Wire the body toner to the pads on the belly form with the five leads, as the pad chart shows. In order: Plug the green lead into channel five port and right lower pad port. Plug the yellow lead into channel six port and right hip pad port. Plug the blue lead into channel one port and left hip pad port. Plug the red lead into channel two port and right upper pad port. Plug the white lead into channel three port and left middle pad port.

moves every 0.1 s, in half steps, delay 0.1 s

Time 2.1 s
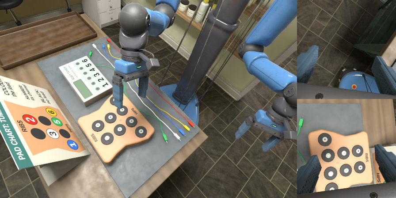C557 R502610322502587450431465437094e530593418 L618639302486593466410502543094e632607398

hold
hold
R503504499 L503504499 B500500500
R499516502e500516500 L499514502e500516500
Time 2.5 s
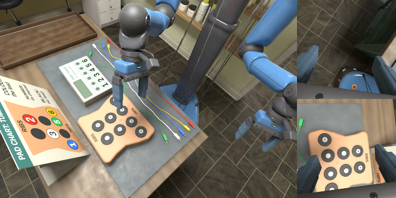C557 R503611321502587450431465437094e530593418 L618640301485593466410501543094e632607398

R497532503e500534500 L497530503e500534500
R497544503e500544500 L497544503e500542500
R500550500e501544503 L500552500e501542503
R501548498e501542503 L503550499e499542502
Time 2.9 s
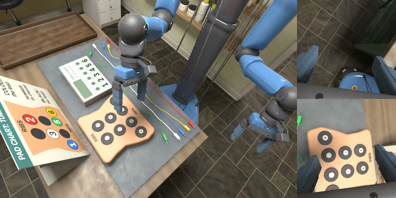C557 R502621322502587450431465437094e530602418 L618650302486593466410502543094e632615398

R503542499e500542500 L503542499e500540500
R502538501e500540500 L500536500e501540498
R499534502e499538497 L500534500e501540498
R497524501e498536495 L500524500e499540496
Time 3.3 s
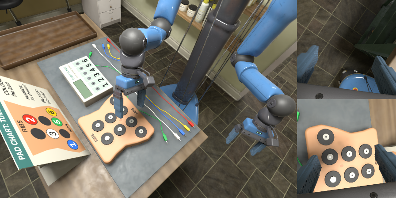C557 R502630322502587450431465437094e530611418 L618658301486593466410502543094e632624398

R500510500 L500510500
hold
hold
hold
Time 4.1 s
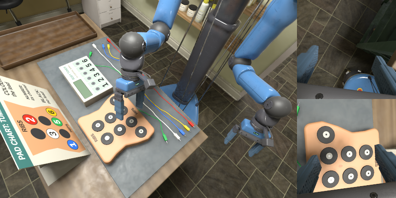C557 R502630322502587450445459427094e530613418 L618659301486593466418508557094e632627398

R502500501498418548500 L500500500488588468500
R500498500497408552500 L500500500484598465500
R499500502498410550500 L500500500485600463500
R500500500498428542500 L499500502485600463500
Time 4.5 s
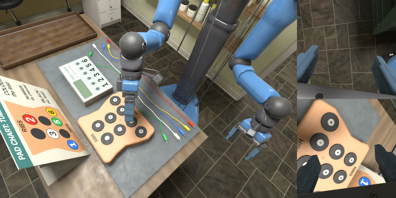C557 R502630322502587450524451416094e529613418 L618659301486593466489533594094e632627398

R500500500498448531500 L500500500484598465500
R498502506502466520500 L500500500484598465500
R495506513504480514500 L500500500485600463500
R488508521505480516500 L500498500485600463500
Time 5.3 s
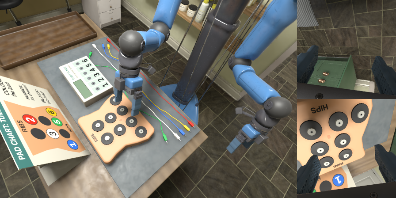C557 R497633330494590458569473433094e530615421 L618659301485593466598519511094e632627398

R465516553512476527500 L501500503485598463500
R461516563514478526500 L499500502485598463500
R460516569517480525500 L500498500485598463500
R460518573519480524500 L500498500485600463500
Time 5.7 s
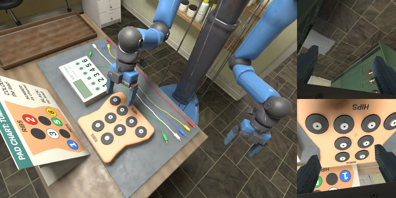C557 R487637346481592467584497446094e531618428 L618659301486593466573487433094e632627398

R461520577521480524500 L500500500484596465500
R460520579524480523500 L500500500486578472500
R461518582524482521500 L500500500491558478500
R466518586526482517500 L494496498493536485500
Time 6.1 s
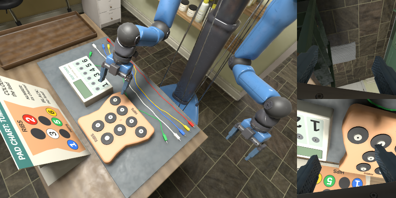C557 R480641361471593478589517459094e533622436 L618659301486593466528471409094e632627398

R468518588528482516500 L488494498491518490500
R469518591531482515500 L478490501485514488500
R470516593532484513500 L467486504480516485500
R474512595532484511500 L451484513479518482500
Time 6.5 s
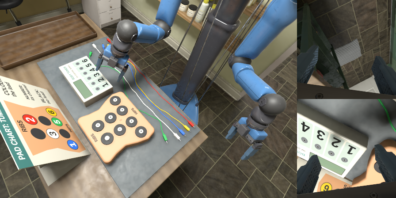C557 R473645381463593494591535477094e536624444 L613657301490590458512459410094e633627402

R478512596535482510500 L437484525479518480500
R478510594535482508500 L430482531480516478500
R481506591535482503500 L429480535482516477500
R484502590535482502500 L432482538485516476500
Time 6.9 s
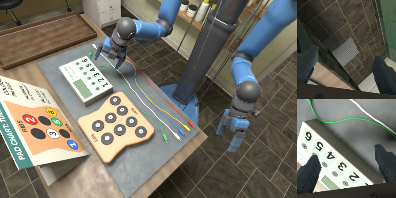C557 R468647404458590514591542503094e540626451 L597652309499583444490445417094e639626406

R485500586535482502500 L432482538485516476500
R487496580534482499500 L434482539487516476500
R489496576534482499500 L436482539489516475500
R489492570533482496500 L439482542490514473500
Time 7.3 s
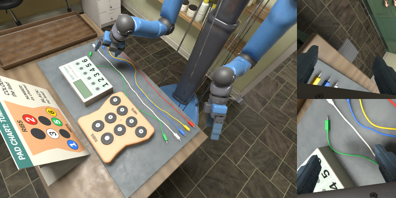C557 R465647420456585529589539523094e543627456 L584649317506577437472441425094e641626400

R489490564534482495500 L441482541491514471500
R489488557534480495500 L442482539493516472500
R491486552534480495500 L445482536495516471500
R490484547532480494500 L455480531495514471500
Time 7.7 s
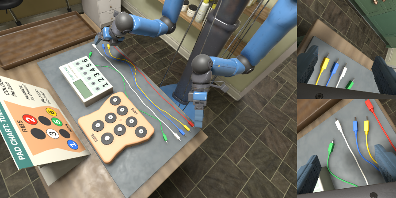C557 R463644434454577544585524547094e545627459 L570644326516570430449445434094e634627394

R490482541530478493500 L466480526495514471500
R489482532528478493500 L475482519497516472500
R490484524525482496500 L483484513499514472500
R493490514515490499500 L491490508498508480500
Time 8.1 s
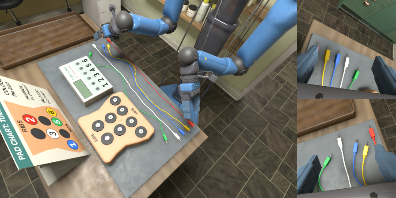C557 R461641441450570551578511562094e546627460 L565641330522564427433455441094e626627392

R496496505506496500500 L495496502499504491500
hold
hold
hold
R497502497499504497460 L497502497503502499460
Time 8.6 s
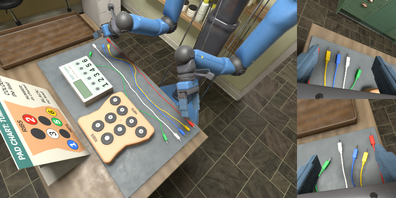C557 R460640441449569552577509563094e547627460 L565640330524563426430458442094e625627392

R491508495497510497460 L490508492504506493460
R482516490498518495460 L480516485506512487460
R474524485496524492500 L472526478508514482500
R465534479496528492460 L460534469509516480460
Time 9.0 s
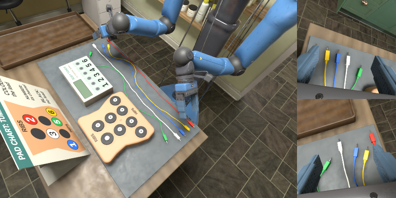C557 R457644439459572556584507553067e539626455 L561644327524564427423467446069e621627390

R459542478496528494461 L452540462509516480460
R455546476494528494500 L448542459508518482473
R455544476494528494500 L448542461508518482500
R461540478494528494500 L455538465511516480500
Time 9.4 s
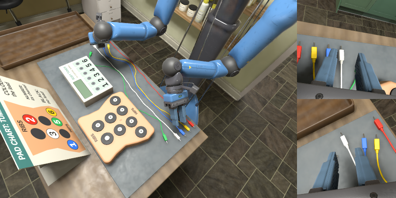C557 R448652435473575560593504535028e525622445 L551652320525565428413481454028e611625386

R466534482494526494500 L460532469511516480500
R473524486494522494500 L470524477508516484500
R482516490496518494500 L480516485506512487500
R491508495497512497500 L492508493504508493500
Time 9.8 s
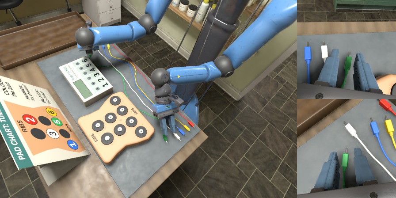C557 R441659431489578561599501517028e514617439 L543658314526566430407497463028e603622382

L497502497
hold
hold
R500500500
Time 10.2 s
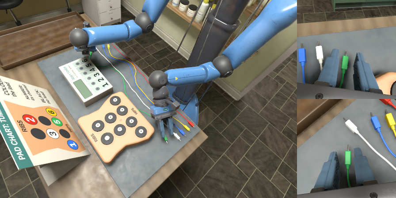C557 R441660431492579561599500514028e513616439 L542659313525567430406499465028e602622382

hold
hold
R497506501 L500506500
R497512501502500501500 L500512500499498497500
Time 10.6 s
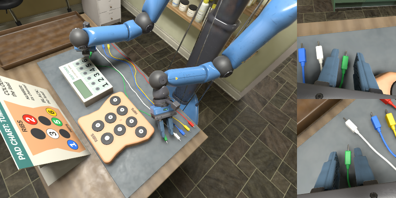C557 R440661431492579561599500514028e512616439 L542660313525567430406499465028e602622382

R499520502 L498522499
R500528500 L498530499
R500526500 L500526500
R500516500 L500516500
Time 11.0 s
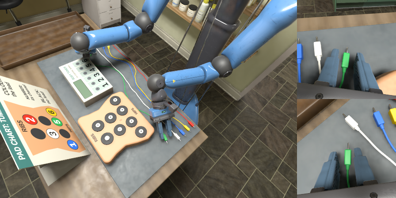C557 R440666431492578561599500514028e512616438 L542666313527566430407500464028e601621382

R500508500
hold
hold
R502498501500500500472 L500500500500500500472
hold
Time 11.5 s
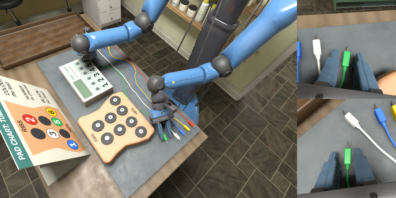C557 R440667431492578561599500514028e512616438 L542666313527566430407500464028e601621382

R500500500
hold
hold
hold
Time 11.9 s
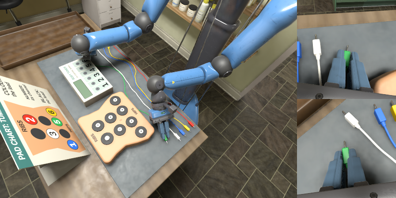C557 R440667431492578561599500514010e512616438 L542666313527566430407500464010e601621382

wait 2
R501494498497500501500 L501494504
R502486494495502502500 L497488508501498504500
R503474486486504504500 L494478513504492514500
R503464480477506507500 L492468518507488523500
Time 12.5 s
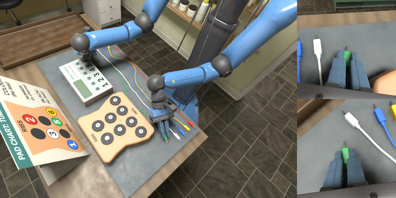C557 R440664429491581557599503512010e513616439 L541664314525568431408496462010e602621382

R501456477471508511500 L487458521507484530500
R502452475468508512500 L483454524508482532500
R502450475466508512500 L478452522507482534500
R501450477466506512500 L477452518507484534500
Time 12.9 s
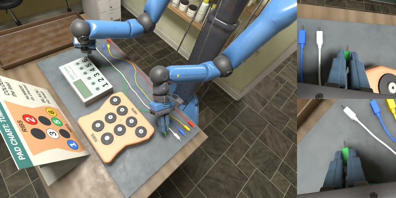C557 R441655425486591540599512506010e516618442 L538655319517576437415479452010e603622382

R501450479466506512500 L473450516510484533500
R499450478466508512500 L470452515510484533500
R498452474467508510500 L465456516510484533500
R499458472467506510500 L460460518512486534500
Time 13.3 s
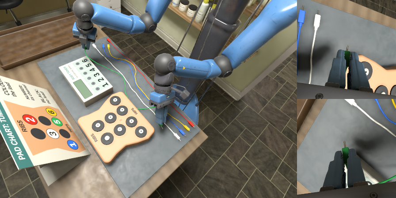C557 R441643419479597514597522495010e517620445 L531644323502584445431461438010e600621381

R499468472467506510500 L457468519512486534500
R500478470467506510500 L457478521514486534500
R498486470468504508500 L457488521514486532500
R498494470468504506500 L457494519514486532500
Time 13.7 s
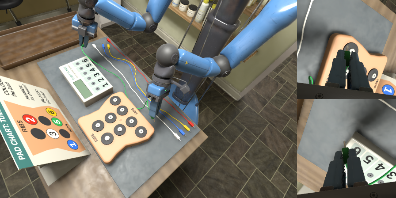C557 R440638413472596494595527486010e519621448 L523639327488587452447453429010e598620380

R498496470468506506500 L457498521517486531500
R500496470469506504500 L459498522517486529500
R500498470470504502500 L457498521517486529500
R500498470472504503500 L457498521518488527500
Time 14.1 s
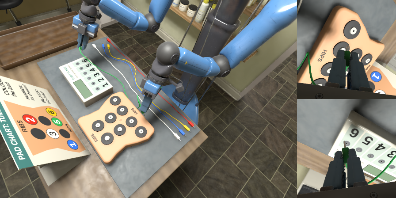C557 R440637405468590470594525475010e523623451 L512638332471588462469454417010e597620380

R499500472473506504500 L457498519521488526500
R498498470474506502500 L459498520521486526500
R498498470473506499500 L461498521521484526500
R498500474475506500500 L462500519521486524500
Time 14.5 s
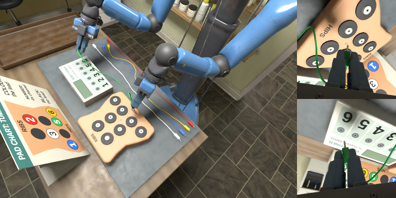C557 R439637399465582454592520466010e526624453 L503638336457586472487463408010e596619380

R499504478475506498500 L468504514522486522500
R500510483475506498500 L473510512522484522500
R500518487478506497500 L480518510523484520500
R499522489478508497500 L485522507523482520500
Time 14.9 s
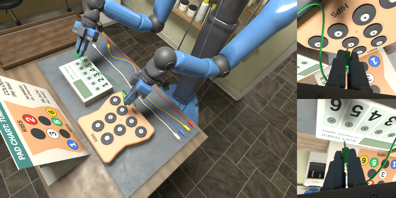C557 R439639395464573442590511459010e530625455 L496640339446582480503479402010e597620379

R500526494478508497500 L490524503523482520500
R501526498480508497500 L496524501521482518500
R500520500482508498500 L499520502518484517500
R499514502485506499500 L502516501514488513500
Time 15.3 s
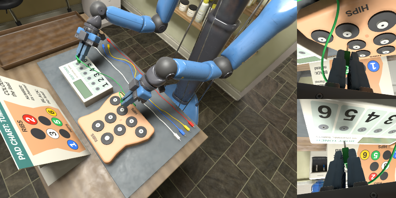C557 R439644394462564433588502452010e535626458 L495645340438577485518496402010e602621380

R501508503492502499500 L503508499508494507500
L502502501503498503500
L500500500
hold
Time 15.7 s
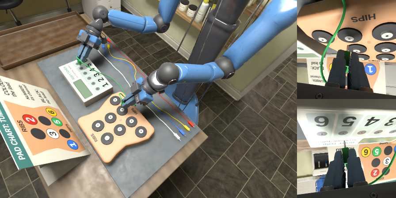C557 R439645394461562431587500451010e536626458 L495647340435575486521501402010e604622380

hold
hold
R500502500 L500500500
R500504500 L498504499498498499500
R500508500498502499500 L498508499
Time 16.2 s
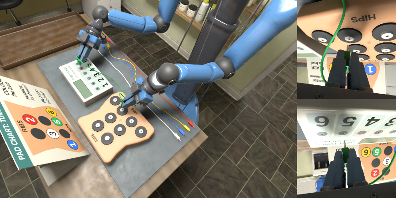C557 R439646394461562431587500451010e536626458 L495647339435575486522500402010e604622380

R500510500 L498510499
R500512500 L500510500
R500512500 L500510500
R500512500 L500512500
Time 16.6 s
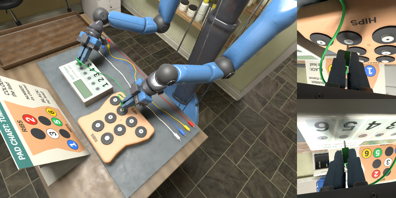C557 R439648394461561431587500450010e537626458 L495649339436575485522500402010e604622380

R500510500 L500512500
R500508500 L502508501
R500506500 L500508500
hold
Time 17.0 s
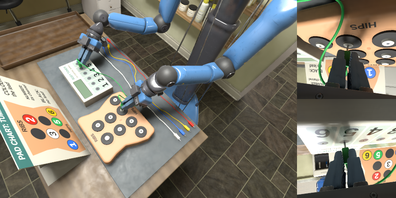C557 R439650394461561431587500450010e537626459 L495651339435575485522499403010e604622381

hold
R500518500503500499500 L500516500501500498500
R500530500 L500528500501500496500
R500542500506500496500 L499544502503500492500
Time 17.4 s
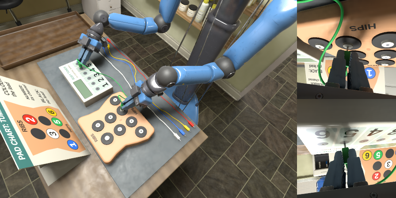C557 R439651394460561431587500450010e537626459 L495652339435574485522499403010e604622381

R500552500509500492500 L499554502504500489500
R500556500 L501556503
R499556497511498491500 L499558502
R499554497
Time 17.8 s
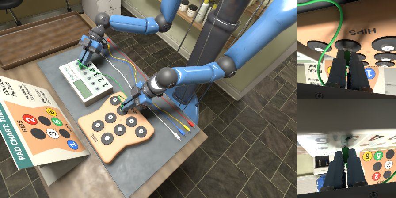C557 R439653394459559430587502450010e537626459 L495653339433573483523499403010e605622381

hold
R498550499512500489500
R498546499 L499550502
R498530499509500492500 L500532500505502487500
